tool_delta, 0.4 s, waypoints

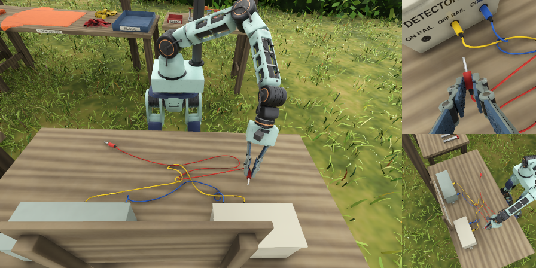R 221 601 411, -10 91 -41, -98 -1 22, 14. Base. Camera 697, 4 71 70, 100 -6 0

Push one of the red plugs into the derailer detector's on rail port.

R527433535512500478486 B500500500
